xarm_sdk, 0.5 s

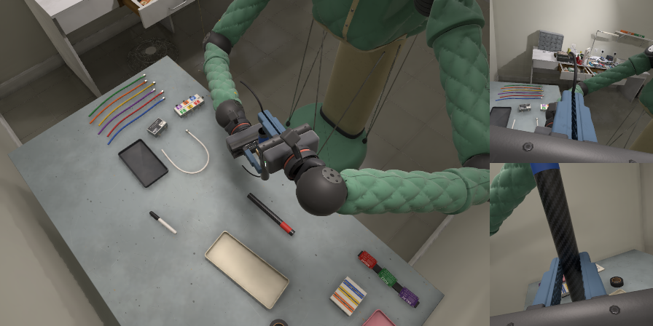R 758 284 299, 21 97 9, 98 -21 0, 23. L 756 279 501, -22 -97 -14, -98 22 0, 3. Camera 1049 592 1072, -29 -39 -87, -77 63 -3
right.set_servo_cartesian([758.2, 283.7, 299.4, 1.7, -84.9, -104.0])
right.set_gripper_position(179)
left.set_servo_cartesian([756.3, 278.6, 501.1, 178.3, -82.1, -101.0])
left.set_gripper_position(21)

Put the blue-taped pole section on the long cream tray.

right.set_servo_cartesian([757.8, 282.7, 308.6, 1.9, -84.9, -104.1])
right.set_gripper_position(0)
left.set_servo_cartesian([756.9, 281.0, 481.9, 178.3, -82.0, -101.1])
left.set_gripper_position(1)
